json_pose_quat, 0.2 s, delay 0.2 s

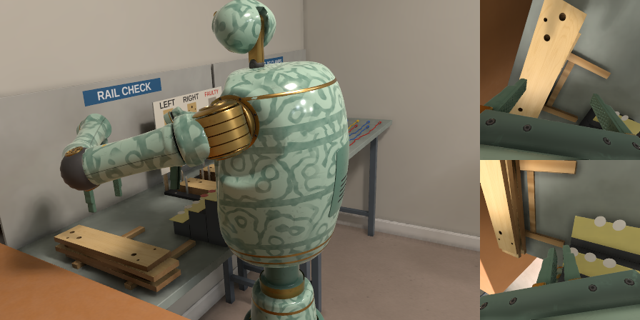R 370 -102 170, -5 37 -93, 12 -92 -37, 12. L 502 73 182, 0 0 -100, -1 -100 0, 110. Base. Camera -279 997 623, 34 -89 -29, -94 -34 -6
{"right": {"position": [0.370, -0.102, 0.170], "rotation": [0.190, -0.979, -0.066, 0.014], "gripper": 0.012}, "left": {"position": [0.502, 0.073, 0.182], "rotation": [0.002, 1.000, -0.003, 0.001], "gripper": 0.110}, "base": [0.000, 0.000, 0.000]}

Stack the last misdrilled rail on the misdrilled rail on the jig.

{"right": {"position": [0.369, -0.104, 0.170], "rotation": [0.191, -0.979, -0.066, 0.014]}, "left": {"position": [0.501, 0.071, 0.182], "rotation": [0.001, 1.000, -0.003, 0.002]}, "base": [0.013, 0.057, 0.030]}
